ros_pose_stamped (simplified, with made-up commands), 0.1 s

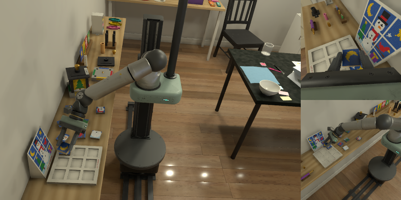R 618 -367 928, 73 -28 -62, -35 -94 1, 46. Base. Camera 1343 -91 1799, -78 7 -63, 1 100 10
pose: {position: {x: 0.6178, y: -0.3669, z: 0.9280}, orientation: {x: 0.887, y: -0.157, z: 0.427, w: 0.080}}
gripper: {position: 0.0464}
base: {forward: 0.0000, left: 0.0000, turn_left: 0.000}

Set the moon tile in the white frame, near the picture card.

pose: {position: {x: 0.6649, y: -0.3723, z: 0.9189}, orientation: {x: 0.895, y: -0.073, z: 0.438, w: 0.036}}
gripper: {position: 0.0345}
base: {forward: 0.0001, left: 0.0000, turn_left: 0.000}
